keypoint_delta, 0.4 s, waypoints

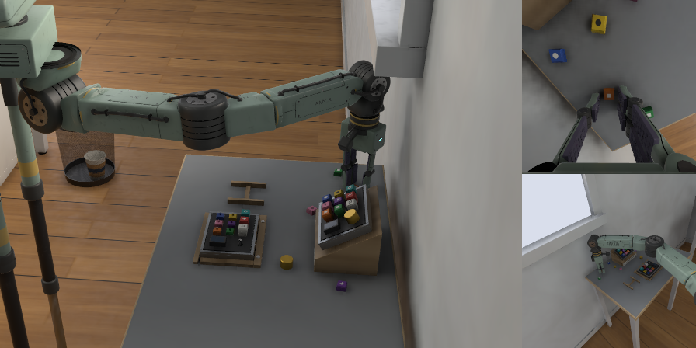R 234 869 1404, 0 100 1, -79 0 61, 28. Base. Camera 1694, 1 52 85, 100 -2 0

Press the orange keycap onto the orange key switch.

R500501500485499511515499488 B500500500
